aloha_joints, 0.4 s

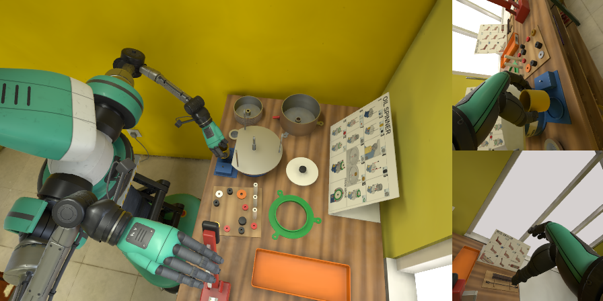R joints 133 63 -80 123 -113 92 -116, 451 -218 571, 49 -9 -87, 85 -15 50, 96, tips 15 -12 123, 21 106 124, 4 106 125, -13 107 122, -28 104 102. L joints -47 62 26 136 66 -40 -50, 351 279 98, 40 17 -90, -40 92 -1, 46, tips 15 -16 124, 24 -77 125, 6 -77 125, -10 -42 56, -22 -42 51. Torso joints 289. Base. Camera 576 -291 1129, -17 47 -86, 97 21 -8
[-0.821, 1.075, 0.461, 2.375, 1.144, -0.705, -0.868, 0.48, 0.015, -0.016, 0.124, 0.024, -0.077, 0.125, 0.006, -0.077, 0.125, -0.010, -0.042, 0.056, -0.022, -0.042, 0.051, 2.325, 1.104, -1.393, 2.155, -1.976, 1.613, -2.025, 1.00, 0.015, -0.012, 0.123, 0.021, 0.106, 0.124, 0.004, 0.106, 0.125, -0.013, 0.107, 0.122, -0.028, 0.104, 0.102, 0.289, 0.000, 0.000, 0.000]

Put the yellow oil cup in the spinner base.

[-0.809, 1.066, 0.381, 2.286, 1.118, -0.628, -0.897, 0.33, 0.016, -0.030, 0.122, 0.023, -0.069, 0.124, 0.006, -0.069, 0.124, -0.010, -0.042, 0.056, -0.021, -0.041, 0.051, 2.325, 1.104, -1.393, 2.157, -1.976, 1.614, -2.025, 1.00, 0.015, -0.012, 0.123, 0.021, 0.106, 0.124, 0.004, 0.106, 0.125, -0.013, 0.107, 0.122, -0.028, 0.104, 0.102, 0.289, 0.000, 0.000, 0.000]
